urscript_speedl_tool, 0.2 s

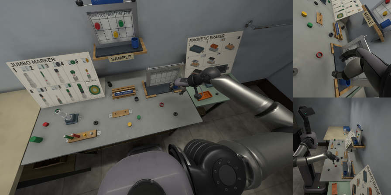R 172 477 329, -1 100 0, -85 -1 52, 42, tips 12 12 104, 20 67 105, 6 66 105, -8 34 55. Base. Head -12 59. Camera 1411, 0 86 52, 100 0 0

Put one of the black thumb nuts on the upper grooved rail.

speedl(in_tool([0.110, -0.105, 0.143, 0.04, -0.02, -0.84]), a=5)
rq_move(122)
set_thumb([0.000, 0.000, 0.000])
set_index([0.000, 0.000, 0.000])
set_middle([0.000, 0.000, 0.000])
set_ring([0.000, 0.000, 0.000])
set_base([0.000, 0.000, 0.00])
set_head([0.00, 0.00])
